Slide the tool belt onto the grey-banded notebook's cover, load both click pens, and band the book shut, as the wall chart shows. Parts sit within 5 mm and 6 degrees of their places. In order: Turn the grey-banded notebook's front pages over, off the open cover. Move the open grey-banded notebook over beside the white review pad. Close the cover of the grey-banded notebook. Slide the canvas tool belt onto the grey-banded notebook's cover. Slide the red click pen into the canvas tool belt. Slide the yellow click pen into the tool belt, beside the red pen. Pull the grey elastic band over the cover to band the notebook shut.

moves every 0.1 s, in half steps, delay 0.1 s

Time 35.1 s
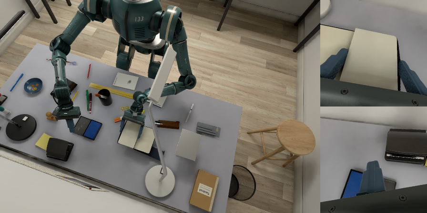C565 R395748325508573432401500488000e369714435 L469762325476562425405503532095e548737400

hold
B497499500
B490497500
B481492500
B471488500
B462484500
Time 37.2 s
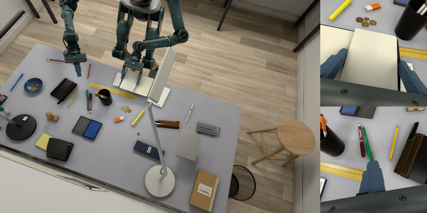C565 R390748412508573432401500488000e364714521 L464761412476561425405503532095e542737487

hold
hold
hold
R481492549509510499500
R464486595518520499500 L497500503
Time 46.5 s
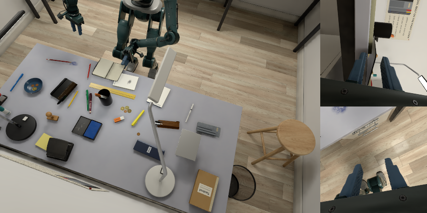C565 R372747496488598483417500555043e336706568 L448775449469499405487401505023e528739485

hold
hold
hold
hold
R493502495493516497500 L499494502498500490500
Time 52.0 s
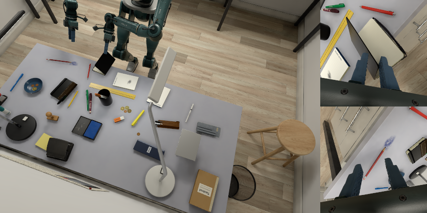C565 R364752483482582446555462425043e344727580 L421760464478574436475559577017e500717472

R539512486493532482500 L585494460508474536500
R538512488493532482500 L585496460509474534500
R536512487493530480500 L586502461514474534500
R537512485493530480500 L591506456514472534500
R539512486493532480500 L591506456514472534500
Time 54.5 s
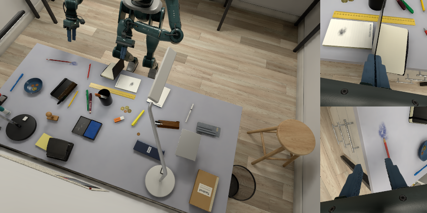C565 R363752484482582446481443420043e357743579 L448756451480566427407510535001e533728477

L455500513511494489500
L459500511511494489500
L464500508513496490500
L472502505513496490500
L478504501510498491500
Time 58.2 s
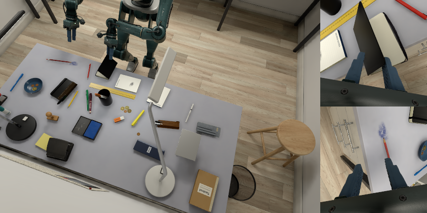C565 R363753483482582446481443420043e357743578 L426763456486575436448550569033e505720472

L484514502493532480500
L484514502493532480500
L485514504493530482500
L491512507496518489500
L495508511
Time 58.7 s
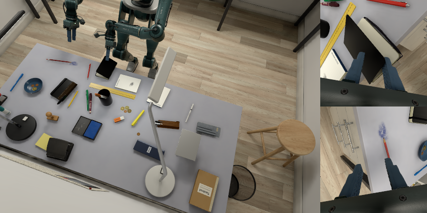C565 R362753483482582446481443420043e357743578 L421767457480574436481561577033e503717472

L499508513500502500500
L501508513
L505502519
L507496525
L510488522
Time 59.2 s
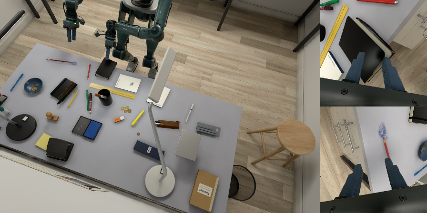C565 R362753483482582446481443420043e357743578 L421769461479574436485562577033e502718472

L513478516
L514466508
L514462504
L510476502
L504492502
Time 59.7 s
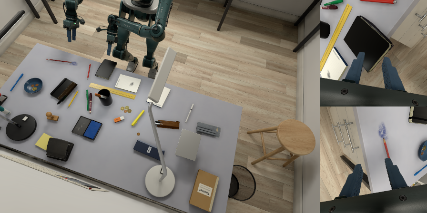C565 R363753483482582446481443420043e357743578 L424762465479574436485562577033e504716471

hold
hold
R518506494 L535496478505486519466
R536510487 L574492460510472537500
R546510485 L590492453512468544500
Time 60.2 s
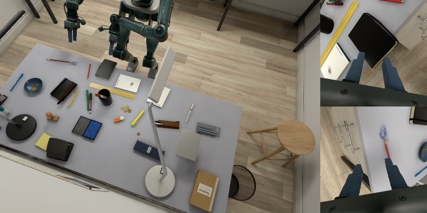C565 R365754483482582446481443420043e358743578 L430760462477573436473558577029e508716470

R543512486 L587490455512468544500e628518516
R541512485 L585490454512468544500
R543512486 L588490453512466544500
R541512485 L586490452512468544500
R541512485 L586490452512468544500
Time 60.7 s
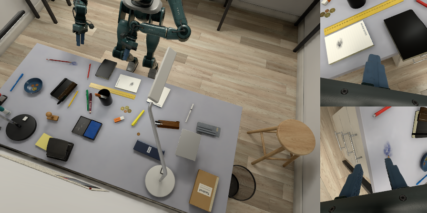C565 R377756478482582446481443420043e364748571 L455757449467568434431530566000e543719475

R543512486 L585490454512468542500
R540510487 L582490457509470539500
R523506492 L551494472505482524500
hold
R500502500 L499500497500498500500
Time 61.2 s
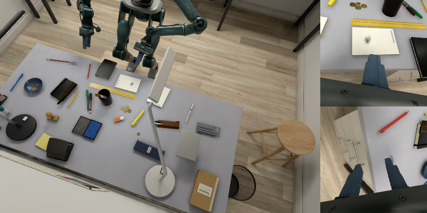C565 R386759475482582446481443420043e370751566 L474755439462561431412500548000e567714487

hold
L500500500
L499500502500500500500
B501501500
B501503500
B501505500
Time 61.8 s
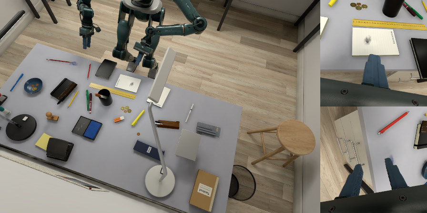C565 R386759475482582446481443420043e370751566 L473755439463561430412500548000e567714487

B501506500
B502508500
B502510500
B502511500
B503513500
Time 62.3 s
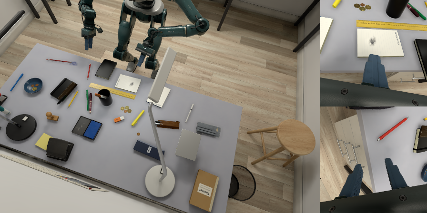C565 R390759473482582446481443420043e373751564 L477755437463561431412500548000e571714485

L500500500 B503515500
B503517500
B504518500
B505520500
B505521500
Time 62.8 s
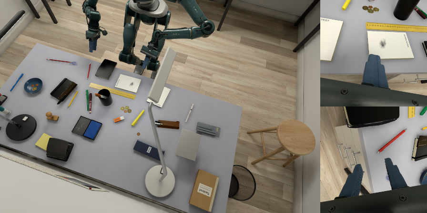C565 R398759468482582446481443420043e381751559 L485755432463561430412501548000e578714481

B505523500
B505524500
B505526499
B505527499
B506528500
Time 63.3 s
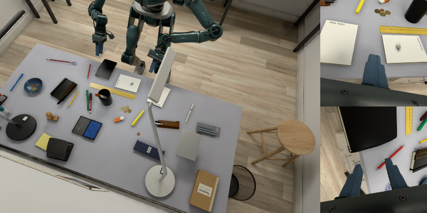C565 R410759461482582446481443420043e392751553 L497755425462561431412500548000e590714474

B507530500
B507531500
B507532500
B507533500
B507534500
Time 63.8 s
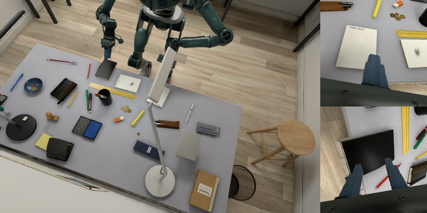C565 R425759453482582446481443420043e407751544 L512755416462561431412500548000e604714465

B507535500
B507536500
B508537500
B508538500
B508538500
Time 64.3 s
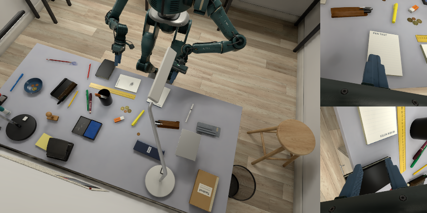C565 R442759442482582446481443420043e424751534 L529755406462561431412500548000e622714455

L500500500 B508538499
B508538499
B508539500
B508540500
B509541500
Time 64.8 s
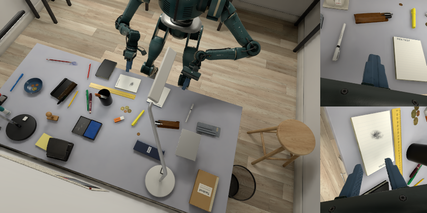C565 R461759431482582446481443420043e443751523 L548755395462561431412501548000e640714444

B509540500
B509540500
B508540500
B508540500
B508540500
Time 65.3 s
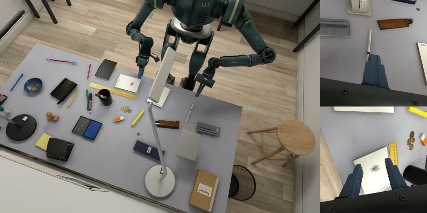C565 R481759420482582446481443420043e463751511 L568755383462561431412500548000e660714432

B509540499
B509539499
B508539500
B508538500
B508538500
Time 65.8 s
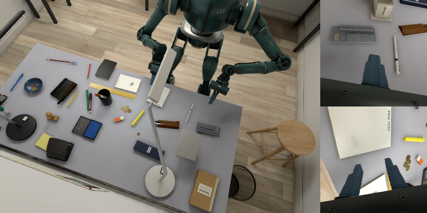C565 R500759408482582446480443420043e482751500 L587755372462561431412500548000e679714420

B508537500
B507537500
B507536500
B507535500
B507533500
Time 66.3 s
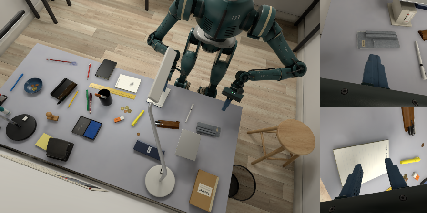C565 R518759398481582446480443420043e500751489 L605755361462561431412500548000e697714409

B507532500
B507532500
B507531499
B507530499
B506528500
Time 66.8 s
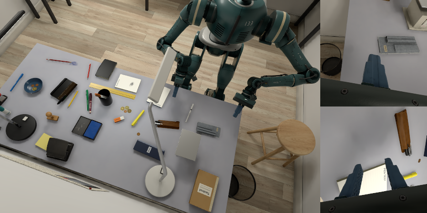C565 R533759388481582446480443420043e516751480 L620755352462561431412500548000e713714400

B505527500
B505525500
B505524500
B505522500
B505521500
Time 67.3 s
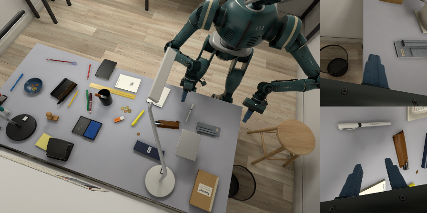C565 R546759381481582446480443420043e529751472 L633755344462561431412500548000e726714392

B504519500
B503518500
B503516500
B503515500
B503513500
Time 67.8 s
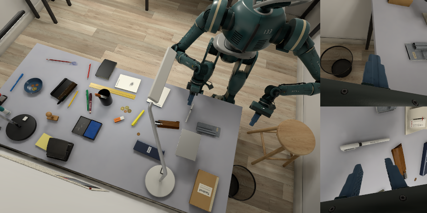C565 R555759376481582446480443420043e538751467 L642755339462561431412500548000e735714387

B503511500
B502509500
B501507500
B501506500
B501504500
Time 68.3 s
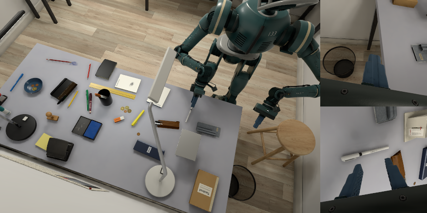C565 R559759373481582446480443420043e543751464 L646755336462561431412500548000e740714384

hold
hold
hold
hold
R522496468513500495500
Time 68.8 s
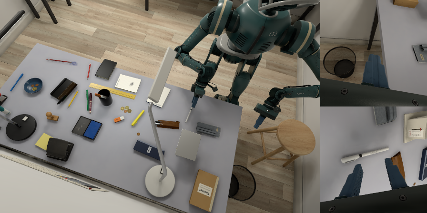C565 R560759373481582446480443420043e544751463 L647755336462561431412500548000e741714383

R545492436525502491500
R555488423531502489500
R554488425531500489500
R553488427529500488500
R553488427529500488500
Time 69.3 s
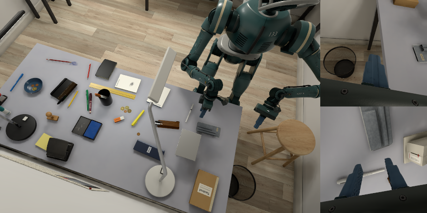C565 R572756355489594467476466409043e554747436 L647755336462561431412501548000e741714383

R554486425529500488500
R552486429528502490500
R546488437524502491500
R540488443522502490500
R531492452517502492500
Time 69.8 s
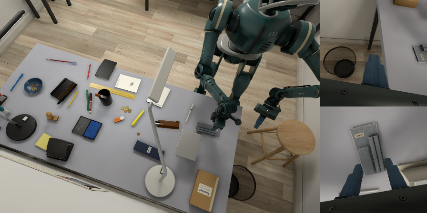C565 R587753337497600494474493404043e570728411 L647755336462561431412501548000e741714383

R518496473509500495500
hold
hold
hold
hold
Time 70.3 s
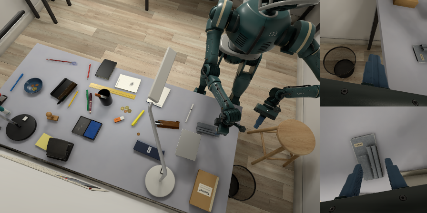C565 R590752332500600500474500404043e576717404 L647755336462561431412500548000e741714383

R491528505
R485558511
R482568512
R483564510e486528518
R489552506e488518512
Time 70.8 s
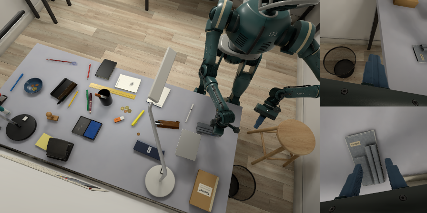C565 R587763334500600500473500404043e575723407 L647755336462561431412500548000e741714383

R494538504
R497526501
R499524502
R500524500
R500522500
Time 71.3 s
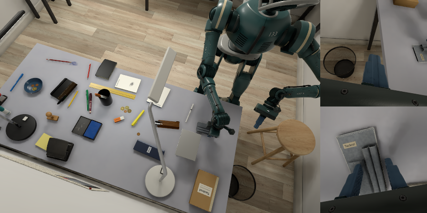C565 R586773335501600500474500404043e574726409 L647755336462561431412500548000e741714383

hold
hold
hold
R499506502500500500476
hold
R500506500
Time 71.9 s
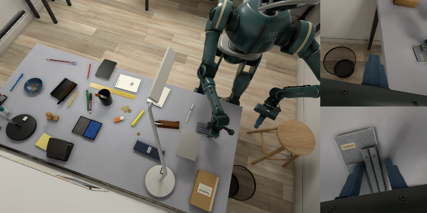C565 R586774334500600500474500404042e574726409 L647755336462561431412500548000e741714383

hold
hold
hold
hold
R498506499499500502497
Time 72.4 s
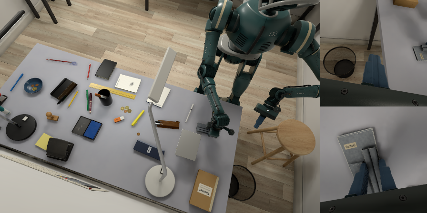C565 R586774335500600501474501403021e574726409 L647755336462561431412500548000e741714383

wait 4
R499496502
R500484504
R502474505
R503472508500498500500
R505478509500484500500
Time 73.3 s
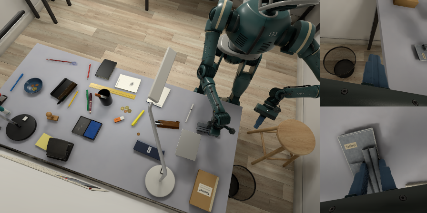C565 R586771335500600500474500404021e573727409 L647755336462561431412500548000e741714383

R506484507501470498500
R508486508501462498500
R507484509500456500500
R507486509500440500500
R507486509501422498500
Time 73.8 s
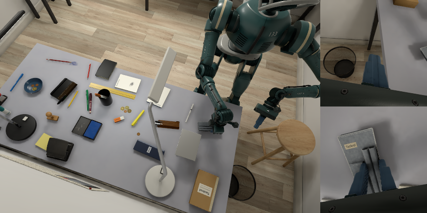C565 R588766338500600500502500400021e571727410 L647755336462561431412500548000e741714383

R505486509499414497500
R505486509499414497500
R508492508501414498500e477488499
R508496508500412500500
R505500509498412499500
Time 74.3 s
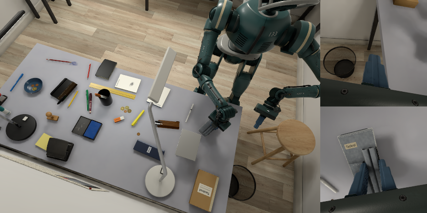C565 R590763340500600500572500431021e566726410 L647755336462561431412500548000e741714383

R505500509499414497500
R507500509501414498500
R507498509500414500500
R504500506500412500500
R503500503501412498500
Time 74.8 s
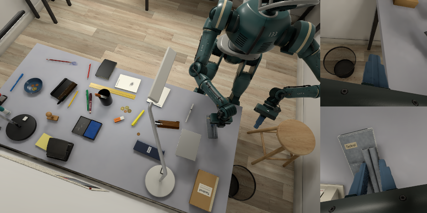C565 R591763343500600500600500507021e561724411 L647755336462561431412500548000e741714383

R502500501499414497500
R500500500499414497500
R500500500498412499500
R500498500498414499500
R500498500501414498500
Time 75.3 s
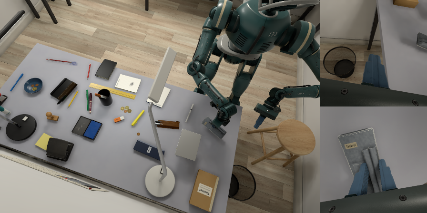C565 R592763343500600500562500579021e558721410 L647755336462561431412500548000e741714383

R500500500501414498500e489480495
R500500500498414499500
R500500500498412499500
R500500500499412497500
R498500499499414497500
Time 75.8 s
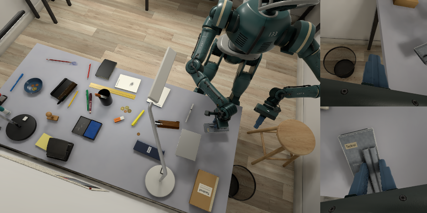C565 R592763343500600500484500599021e555717409 L647755336462561431412501548000e741714383

R498500499498414499500
R501498498498414499500
R502498501500424500500
R500500500500438500500
R500500500500450500500
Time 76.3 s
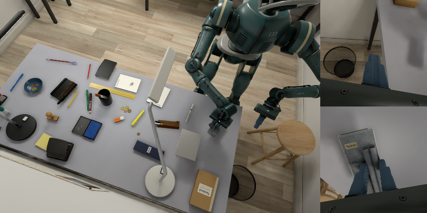C565 R592763343500600500418500557021e554714409 L647755336462561431412500548000e741714383

R500500500498460499500
R500500500499478497500
hold
hold
hold
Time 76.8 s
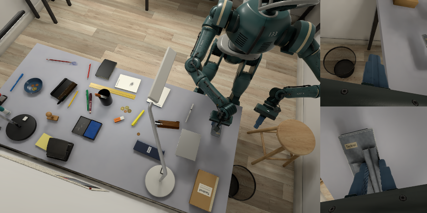C565 R592763343501600500405501531021e553713409 L647755336462561431412500548000e741714383

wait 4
B498498500
B492493500
R499498502 B483486501
B475479502
B468473502
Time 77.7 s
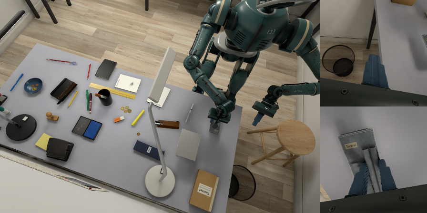C565 R590763349500600500405500531021e551713413 L645755342462561431412500548000e739714388

B464469502
B463468502
B464469502
B466471502
B471475502
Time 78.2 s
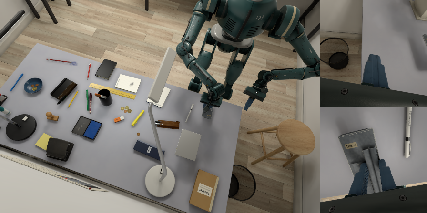C565 R581763373501600500405501530021e542713436 L636755366463561430412501547000e731714412

B478481501
B486489501
B495496500
B500499500
B501498500
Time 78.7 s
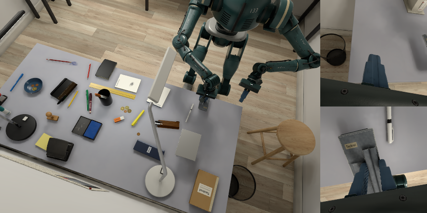C565 R577762384501600500405501530021e537713449 L632755377463561430412501547000e726714425

B500495500
B499492500
R500500500 B499490500
B499488500
B499486500
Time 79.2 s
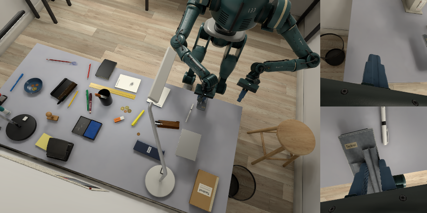C565 R573763385501600500405501530021e535713449 L629755378463561430412500547000e723714426

B499484500
B499482500
B499480500
B499478500
B499477500
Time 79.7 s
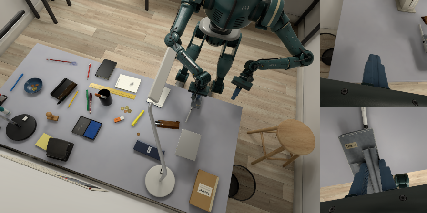C565 R564763388500600500405500530021e526713453 L620755381463561430412500547000e714714429

B498475500
B498474500
B499472500
B499470500
B498469500
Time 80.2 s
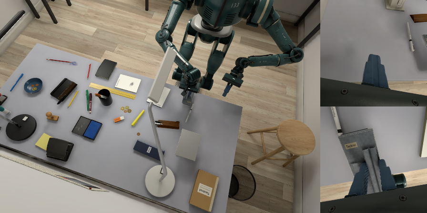C565 R551763393500600500405500530021e513713458 L606755387463561430412500547000e701714435

B498468500
B498467500
B498465500
B498464500
B498464500
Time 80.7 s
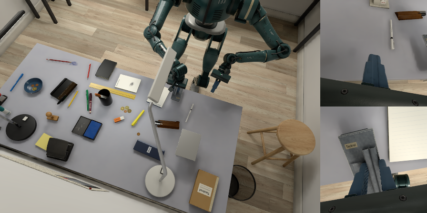C565 R533763400501600500405501530021e496713464 L589755393463561430412500547000e684714441

B498463500
B498462500
B498461499
B498461499
B498460500
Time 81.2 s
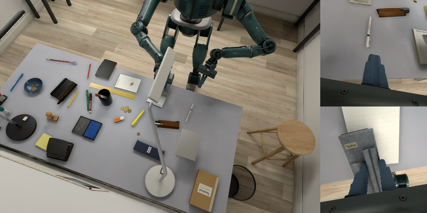C565 R514763408501600500405501530021e476713472 L569755401463561430412500547000e665714449

B498460500
B498461500
B498460500
B498460500
B498460500
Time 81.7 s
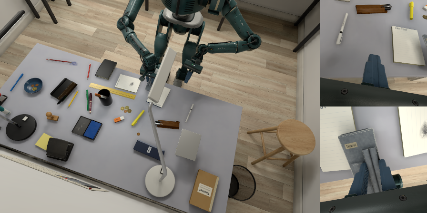C565 R493763416500600500405500530021e456713480 L548755409463561430412500547000e644714456

B498462500
B498462500
B498462500
B498462500
B498463500
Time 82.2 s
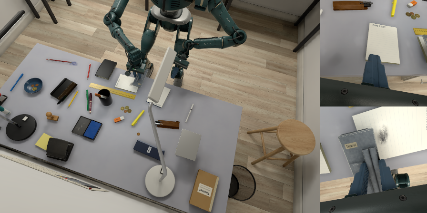C565 R473763424501600500405501530021e435713488 L528755417463561430412501547000e624714464

B498464500
B498465500
B498467500
B498468500
B498469500
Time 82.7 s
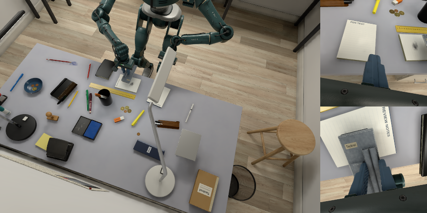C565 R455763431501600500405501530021e417713495 L510755424463561430412500547000e606714472

B498470500
B499472500
B499474500
B499475500
B498477500
